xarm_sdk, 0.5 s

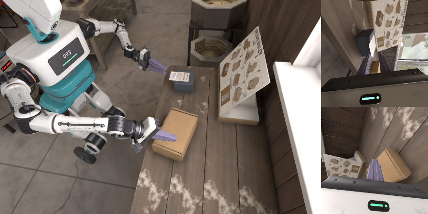R 768 -119 913, 60 47 -65, -51 -40 -76, 0. L 517 297 861, 97 -8 -21, 21 6 98, 30. Base. Camera 945 -474 1634, -33 52 -79, 89 45 -7
right.set_servo_cartesian([767.5, -119.4, 913.0, -130.5, -0.2, -52.2])
right.set_gripper_position(0)
left.set_servo_cartesian([517.2, 297.0, 860.7, 102.1, 4.2, 86.3])
left.set_gripper_position(199)
base.move(0.0, 0.0, 0.0)

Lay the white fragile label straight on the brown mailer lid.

right.set_servo_cartesian([775.9, -121.1, 911.9, -130.0, -0.1, -53.3])
left.set_servo_cartesian([512.0, 298.1, 849.0, 99.6, 3.7, 85.5])
